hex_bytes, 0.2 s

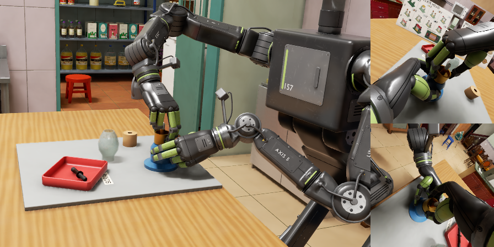R -30 365 1098, 0 100 0, 61 0 -79, 34, tips 14 21 124, 24 68 125, 7 71 125, -10 43 56, -22 42 51. L -25 406 1091, -69 50 53, 61 0 79, 52, tips 15 -14 124, 23 -81 125, 6 -80 125, -10 -43 56, -22 -42 51. Base. Camera 459, 2 29 96, 100 -7 0

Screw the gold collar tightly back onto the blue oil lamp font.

800800800800800800A337E86C38538148A28218058B48348008008008008008008008008008008008009E3800800800800800800800800800800800800800800800800800800
